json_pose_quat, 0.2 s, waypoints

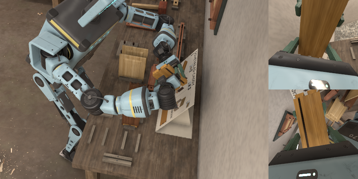R 581 -66 364, -37 88 -30, -57 -47 -67, 96. L 606 -14 306, 69 -72 -9, -57 -47 -67, 89. Base. Camera 922 -1119 1391, -30 63 -72, 87 49 7
{"right": {"position": [0.581, -0.066, 0.364], "rotation": [0.491, -0.790, 0.156, 0.333], "gripper": 0.096}, "left": {"position": [0.606, -0.014, 0.306], "rotation": [0.023, 0.529, -0.513, 0.676], "gripper": 0.089}, "base": [0.000, 0.000, 0.000]}

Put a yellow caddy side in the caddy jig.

{"right": {"position": [0.590, -0.094, 0.375], "gripper": 0.106}, "left": {"position": [0.592, -0.016, 0.295], "rotation": [0.027, 0.563, -0.531, 0.633], "gripper": 0.079}}
